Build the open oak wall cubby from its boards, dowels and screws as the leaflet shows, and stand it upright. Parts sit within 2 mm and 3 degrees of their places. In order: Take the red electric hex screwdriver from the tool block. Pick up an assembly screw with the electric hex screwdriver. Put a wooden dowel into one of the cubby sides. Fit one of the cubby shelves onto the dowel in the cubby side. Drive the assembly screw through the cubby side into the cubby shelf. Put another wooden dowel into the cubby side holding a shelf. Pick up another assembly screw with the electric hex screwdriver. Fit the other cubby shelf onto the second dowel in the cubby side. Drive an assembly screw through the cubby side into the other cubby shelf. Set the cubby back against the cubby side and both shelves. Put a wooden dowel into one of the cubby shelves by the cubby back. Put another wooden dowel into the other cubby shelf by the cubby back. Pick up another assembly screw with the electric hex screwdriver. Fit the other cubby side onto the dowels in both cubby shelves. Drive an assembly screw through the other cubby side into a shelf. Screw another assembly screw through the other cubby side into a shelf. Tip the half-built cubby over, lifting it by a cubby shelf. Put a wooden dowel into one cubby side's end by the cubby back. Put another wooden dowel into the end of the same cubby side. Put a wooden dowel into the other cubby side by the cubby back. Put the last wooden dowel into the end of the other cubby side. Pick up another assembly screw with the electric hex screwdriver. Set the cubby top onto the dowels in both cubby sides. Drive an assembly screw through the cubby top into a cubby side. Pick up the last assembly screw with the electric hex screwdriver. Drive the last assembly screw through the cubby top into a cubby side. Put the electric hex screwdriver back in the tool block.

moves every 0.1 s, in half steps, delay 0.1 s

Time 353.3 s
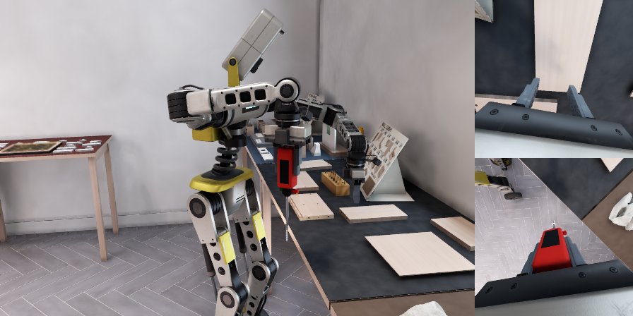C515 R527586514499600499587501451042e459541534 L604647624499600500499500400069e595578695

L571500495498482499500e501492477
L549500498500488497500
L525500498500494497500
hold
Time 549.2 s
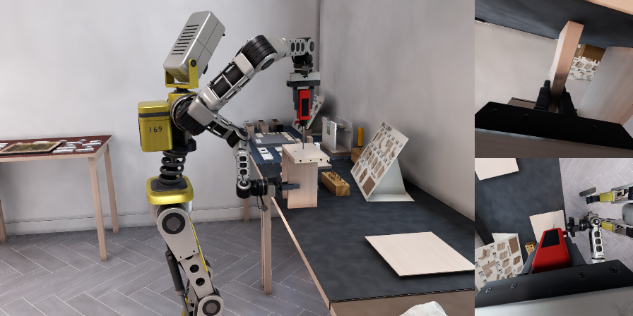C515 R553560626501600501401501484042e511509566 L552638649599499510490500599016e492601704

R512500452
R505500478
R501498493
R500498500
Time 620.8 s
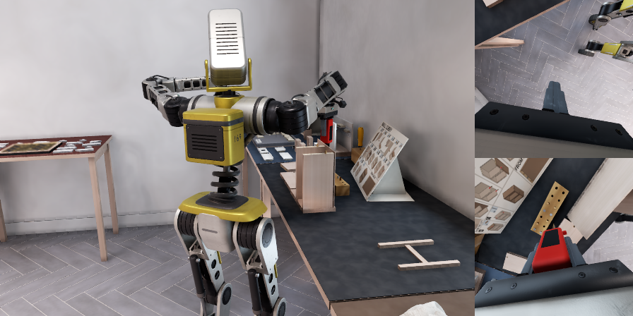C515 R591602707500600500437500422042e580539636 L475593709501600501453501412000e404543694

R526528485
R511522494
R501510498
hold
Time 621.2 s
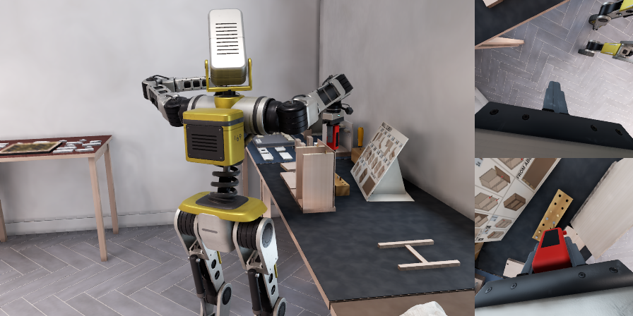C515 R596608704500600500437500422042e585542634 L475593709501600501453501412000e404543694

hold
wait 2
R500504500
R500512500
R500516500
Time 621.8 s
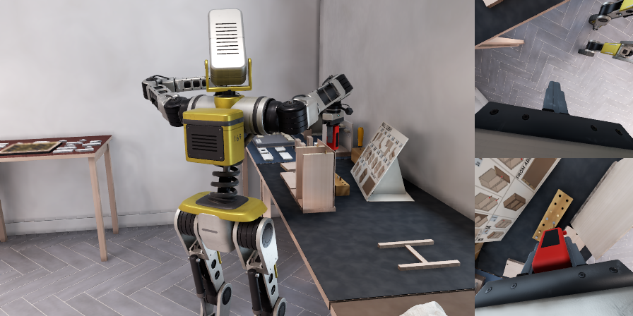C515 R596608704500600500437500422042e585542634 L475593709501600501453501412000e404543694

R500514500
R500512500
R500510500
hold
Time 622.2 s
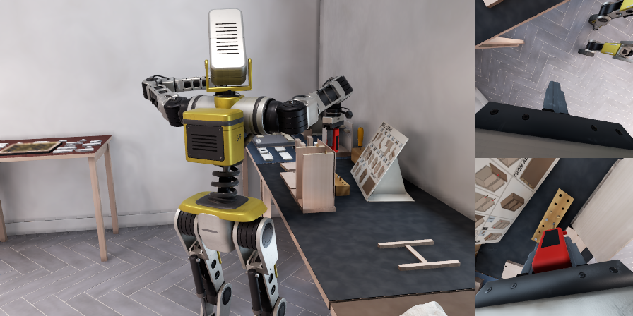C515 R596612705500600500437500422042e585544634 L475593709501600501453501412000e404543694

R498506499500498500500
hold
hold
hold
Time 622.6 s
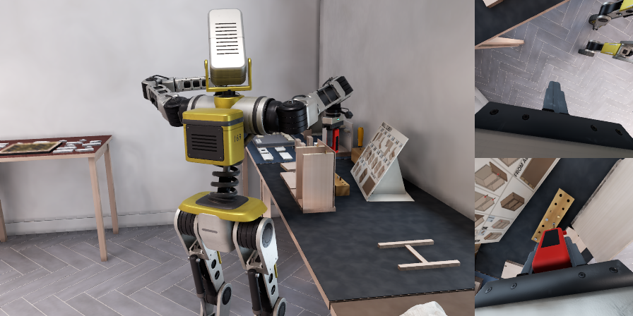C515 R596612704500600501438501422042e585544634 L475593709501600501453501412000e404543694

R501500498
hold
R500500500
hold
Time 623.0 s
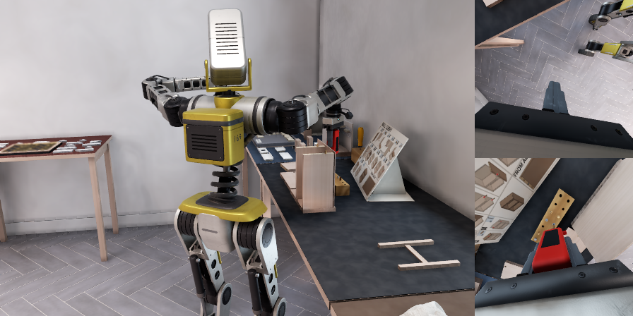C515 R596613704500600501438500422042e585544634 L475593709501600501453501412000e404543694

hold
R500488500
R500472500
R500450500
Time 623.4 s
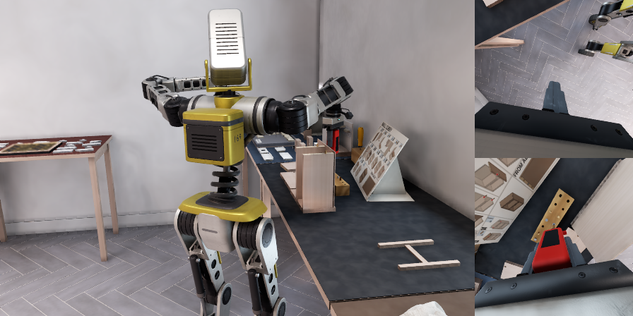C515 R596612704500600500438500422042e585544634 L475593709501600501453501412000e404543694

R500440500
R500444500
R499458502
R499476502
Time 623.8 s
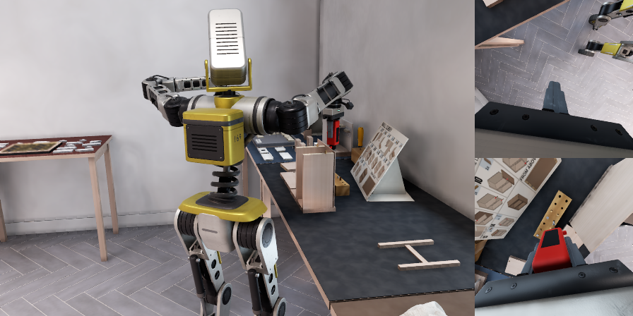C515 R596601704500600500438500422042e584539633 L475593709501600501453501412000e404543694

R500490500
hold
hold
R506492487
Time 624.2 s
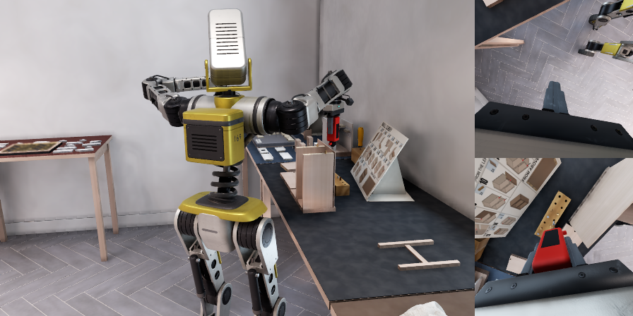C515 R596598704500600500438500422042e584538633 L475593709501600501453501412000e404543694

R513484469
R525474450
R531466434
R534460424
